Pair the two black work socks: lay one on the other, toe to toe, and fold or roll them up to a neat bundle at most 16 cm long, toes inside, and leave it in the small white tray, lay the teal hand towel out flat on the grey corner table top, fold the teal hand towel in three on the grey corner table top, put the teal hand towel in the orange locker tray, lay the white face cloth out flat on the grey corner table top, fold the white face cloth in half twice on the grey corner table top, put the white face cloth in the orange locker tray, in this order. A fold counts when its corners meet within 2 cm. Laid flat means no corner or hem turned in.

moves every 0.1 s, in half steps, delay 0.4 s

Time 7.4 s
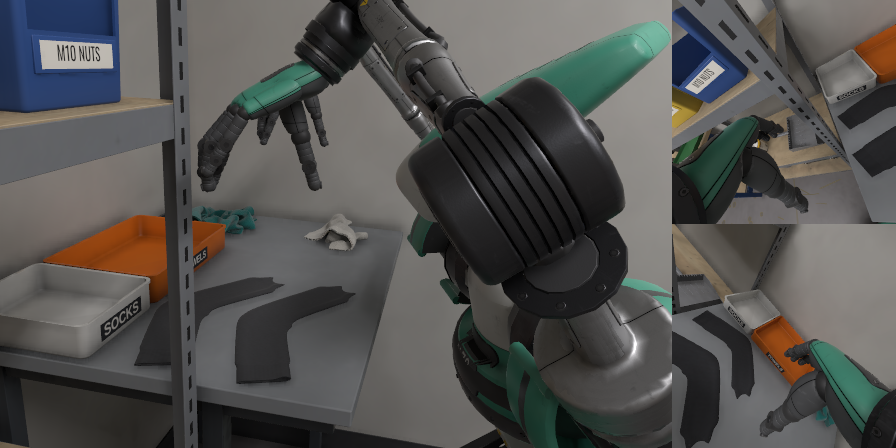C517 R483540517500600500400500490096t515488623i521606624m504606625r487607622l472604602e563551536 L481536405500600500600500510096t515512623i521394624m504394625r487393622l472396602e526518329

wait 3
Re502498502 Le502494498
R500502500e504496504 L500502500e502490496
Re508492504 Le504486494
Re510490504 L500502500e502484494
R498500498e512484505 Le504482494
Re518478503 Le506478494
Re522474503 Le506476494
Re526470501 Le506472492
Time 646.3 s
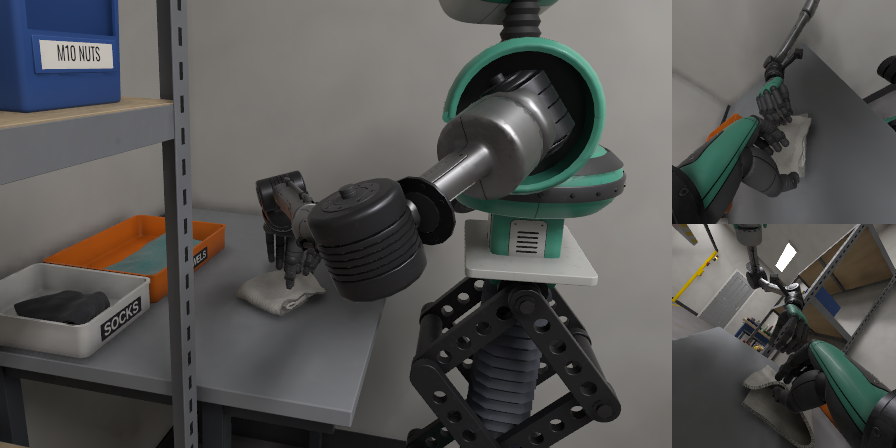C517 R491606512475567430478426437008t515534625i521555626m504558626r488558622l472559609e584574575 L486597482497599511495511401041t515481625i521425625m504425626r487425622l472423609e509542374

Rt500505499i500497499m500498499r500494500
Rt501511497i499493498m500497498
Rt501516495i499490497m501495498
Rt502519493i498488495m501494497
hold
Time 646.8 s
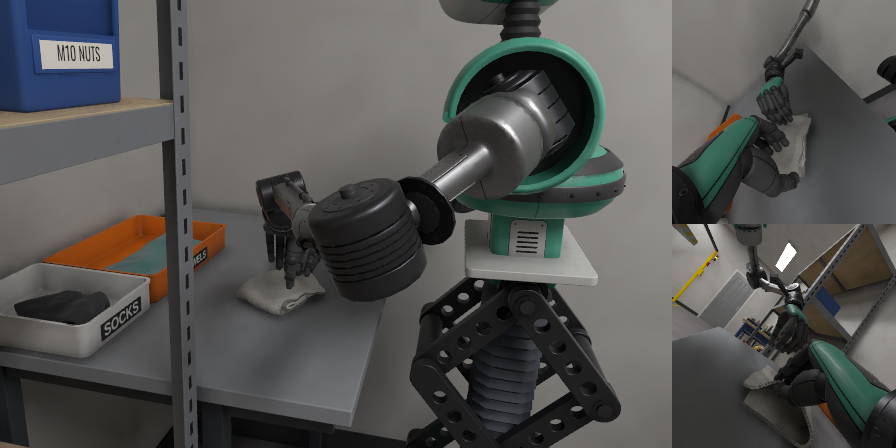C517 R491606512475567430478426437000t515536626i522552626m504552626r488549622l472549610e584574575 L486597482497599511495511401041t515481625i521425625m504425626r487425622l472423609e509542374

R500498502i499489496
R498492508
R493486514
R493486518
R493490518
R495498518
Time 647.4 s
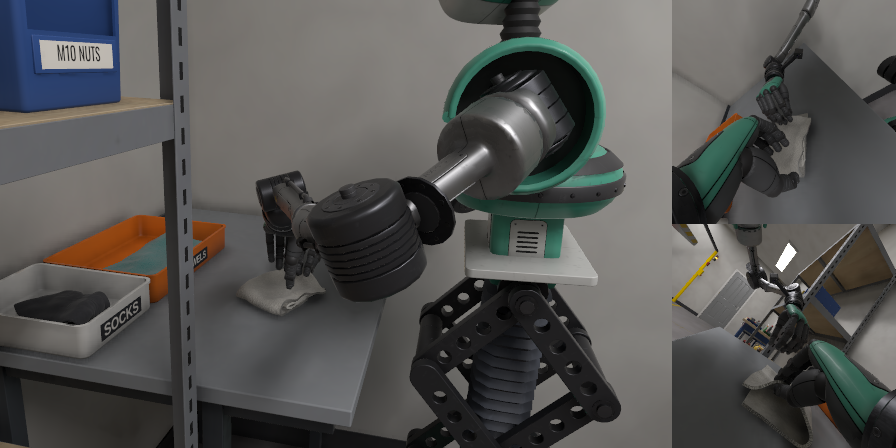C517 R490606512475567430478426437000t515537625i522550626m504552626r488547622l473549610e584574575 L486597482497599511495511401041t515481625i521425625m504425626r487425622l472423609e509542374

R495502518
R497506518
R497506518
hold
R500502504
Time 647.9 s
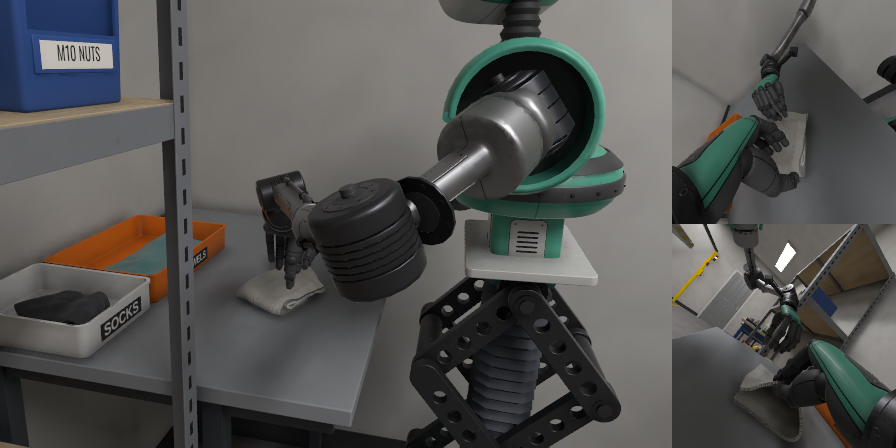C517 R489604517475567430478426437000t516537625i522550626m504552626r488547622l473549610e583572576 L486597482497599511495511401041t515481625i521425625m504425626r487425622l472423609e509542374

hold
hold
R500508500
R502514502
R502518502
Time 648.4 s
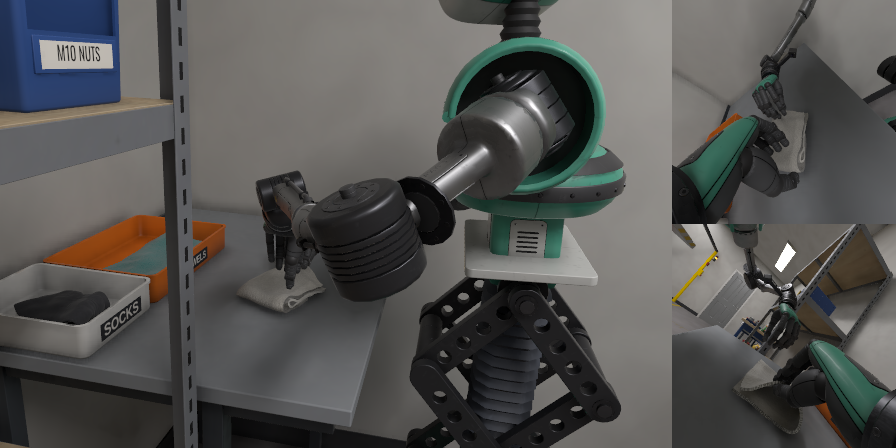C517 R488605520475567430479426437000t516537625i522550626m504552626r488547622l473549610e582572576 L486597482497599511495511401041t515481625i521425625m504425626r487425622l472423609e509542374

R502518502
R502520502
R502518500e494500500
R502512500e494500502
hold
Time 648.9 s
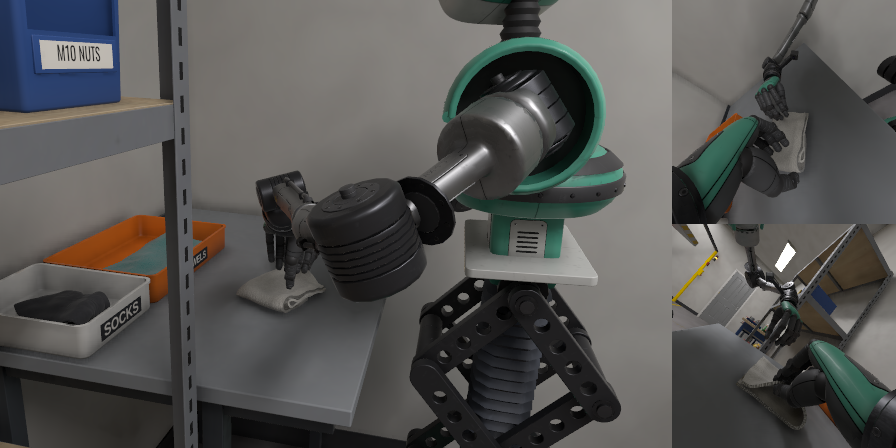C517 R489608520475567430478426437000t516537625i522550626m504552626r488547622l473549610e582573575 L486597482497599511495511401041t515481625i521425625m504425626r487425622l472423609e509542374

R500500500
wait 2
R500498498t501512495i498496498m500499498r499505500l499505500
R500496498t500500498i499508500m500508499r500510500l499510501
R500496498t500492499i500514501m500514500r499521502l499517501
R498496498t500490500i500516499m500513500r500515500l501514500
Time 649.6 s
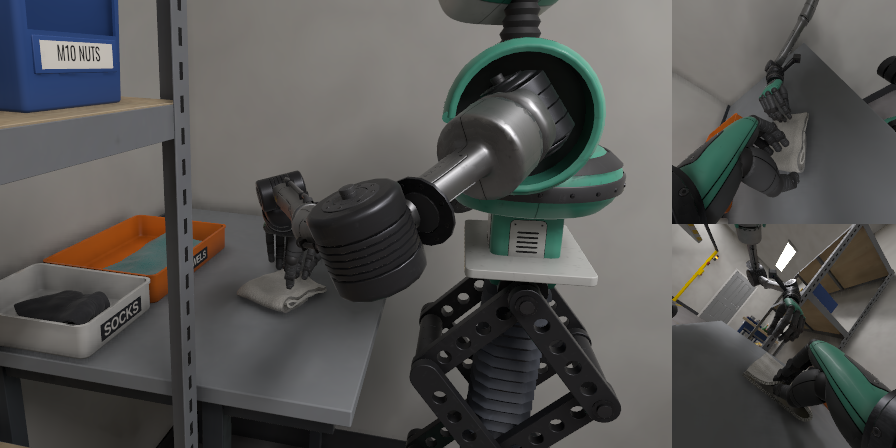C517 R489611520475567430478426437000t516537625i522550626m504552626r488547622l473549610e581574575 L486597482497599511495511401041t515481625i521425625m504425626r487425622l472423609e509542374

R498496496l501508499
R498496496i499505499l501504499
R500496496i500501500
R500496498
R500496498
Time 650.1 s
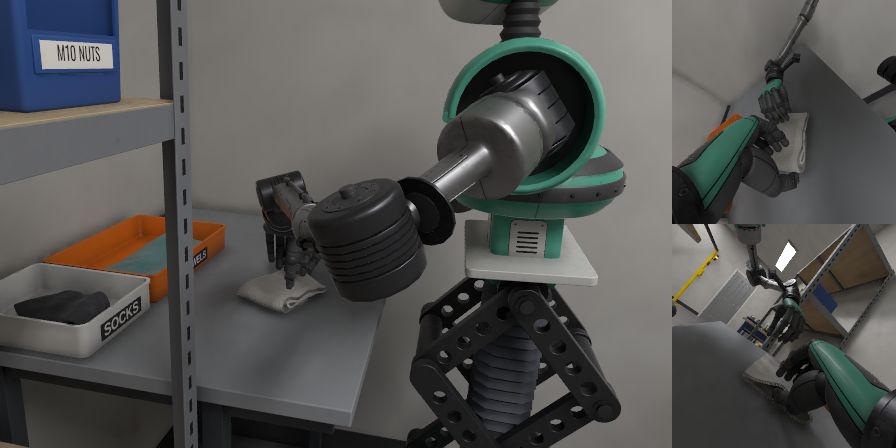C517 R489610520475567430478426437020t515529624i521564625m504565625r487566622l472566610e581574575 L486597482497599511495511401041t515481625i521425625m504425626r487425622l472423609e509542374

R498496498
hold
hold
hold
R504498506t500494500i500506500m500506500r500506500l500506500
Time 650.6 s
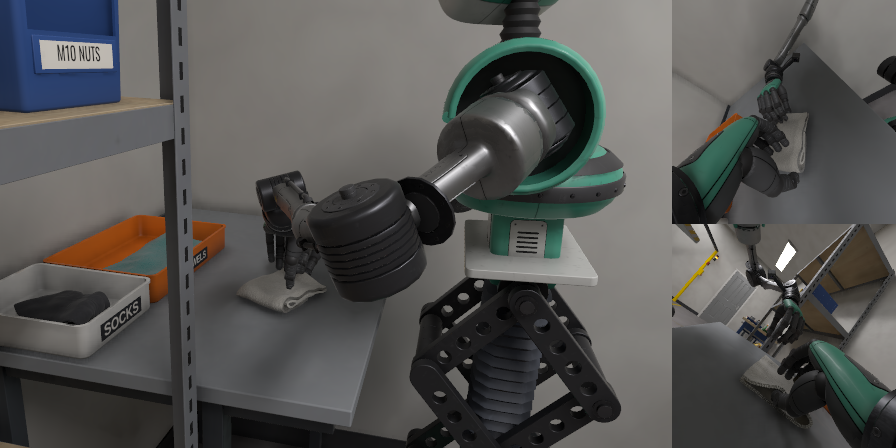C517 R488609519475567430478426437025t515527624i521567625m504567625r487567622l473569609e581574575 L486597482497599511495511401041t515481625i521425625m504425626r487425622l472423609e509542374

R505498512t500492500i500507500m500508500r500508500l500508500
R507498516t500494500
R509498516
R511496521t500498500
R513496525
R513494527
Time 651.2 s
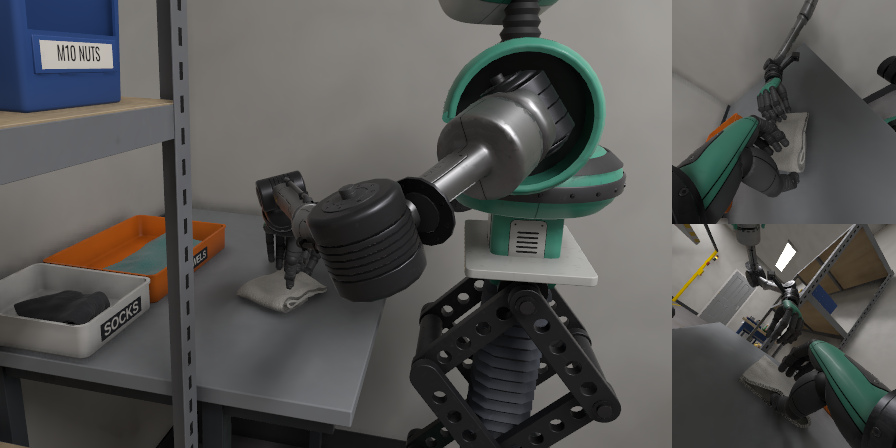C517 R489609521475567430478426437038t515521624i521573625m504574625r487574622l473576609e582573576 L486597482497599511495511401041t515481625i521425625m504425626r487425622l472423609e509542374

R513494527
R509496516
hold
hold
hold
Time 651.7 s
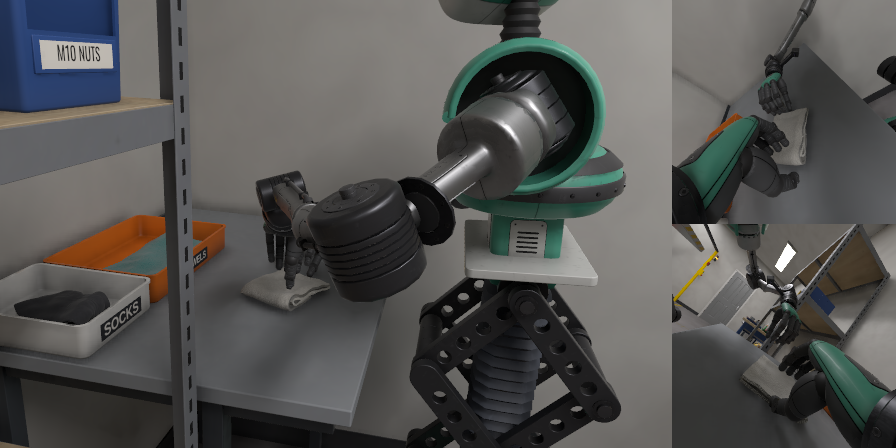C517 R492608526475567430478426437040t515519624i521574625m504575625r487574622l473576609e584572577 L486597482497599511495511401041t515481625i521425625m504425626r487425622l472423609e509542374

R496486496t500494500i500506500m500505500r500506500l500506500 L484486465
R494474494t500490500i500511500m500510500r500510500l500508500 L465470434
R492468490502500498500i500509500 L454464418
R491470484506502496500l500505500e497484516 L455468426
R487476481516506493500 L466478448500496500500
R487480479525508489500 L475486471498492500500
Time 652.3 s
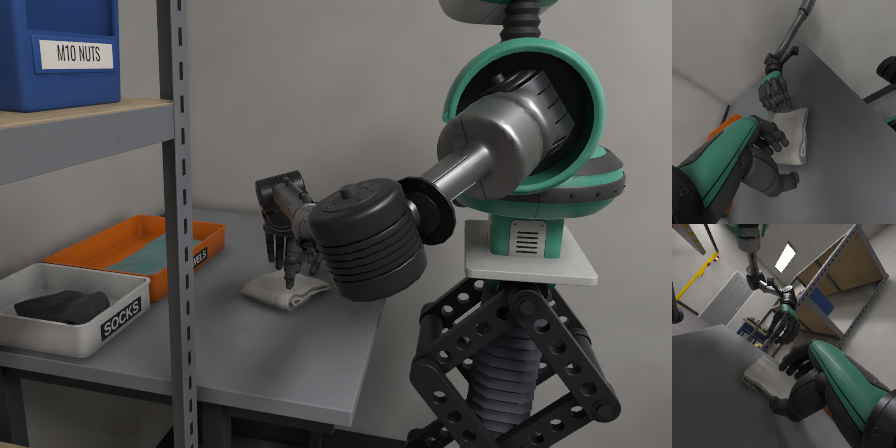C517 R492607527475567430478426437043t515518624i521575625m504576625r487576622l473578610e586571578 L485596481497599511495511401041t515481625i521425625m504425626r487425622l472423609e510541372

R485484477529510487500 L483492483498490498500
R485484475531512485500 L483492485500490500500
R483484473531512485500 L485492483500490500500
R483484473531510487500 L483492483500490500500
R483486473531510487500 L483492485500490500500
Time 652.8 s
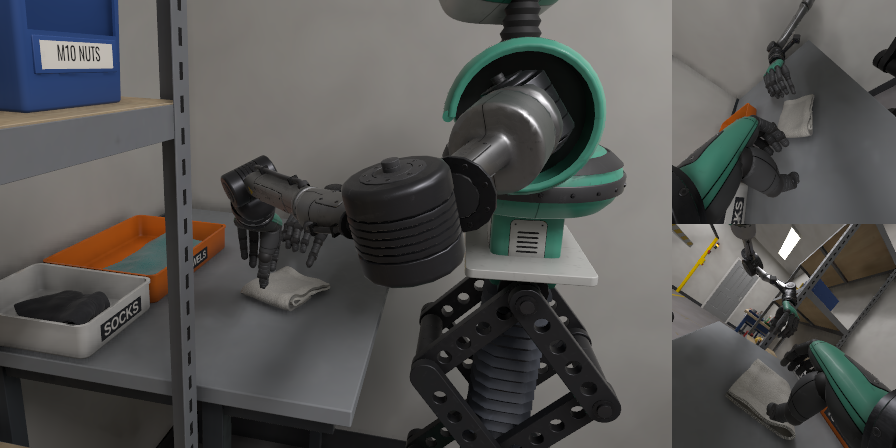C517 R490601523477577440471436429060t515509624i521584625m504585625r487584622l472587610e584564584 L475589465497599510498510401041t515481625i521425625m504425626r487425622l472423609e516534364

R483486473531512485500 L483492485500492500500
R483484473531512485500 L483492485500492500500
R485486473529510487500 L483492485500490500500
R489490483518508493500 L488496489
R496496494
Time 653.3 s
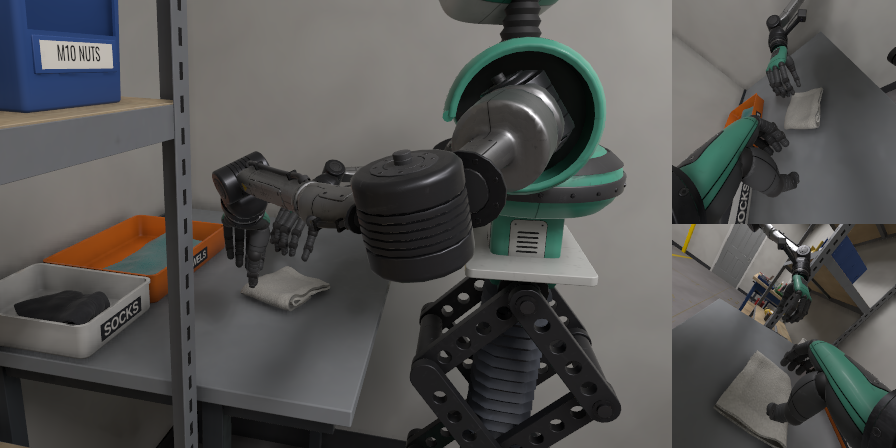C517 R486598517483591463459459419060t515509624i521584625m504585625r487584622l473587610e578558589 L471587461496599510506511401041t515481625i521425625m504425626r487425622l472423609e518532363

hold
R502500500500500500500
hold
hold
R498498500
